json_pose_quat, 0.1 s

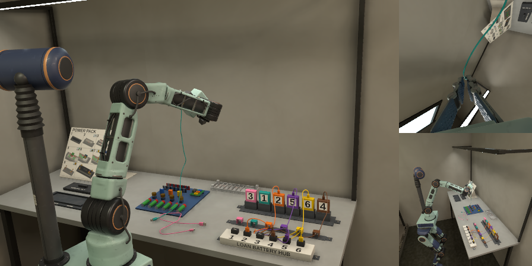R 609 235 1377, 34 94 9, -72 32 -61, 10. Base. Camera -588 -906 1644, 73 63 -26, 64 -77 -6
{"arm": {"position": [0.609, 0.235, 1.377], "rotation": [0.708, -0.546, 0.398, 0.204], "gripper": 0.010}, "base": [0.000, 0.000, 0.000]}

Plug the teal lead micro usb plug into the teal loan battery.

{"arm": {"position": [0.609, 0.234, 1.382], "rotation": [0.711, -0.544, 0.395, 0.204], "gripper": 0.000}}
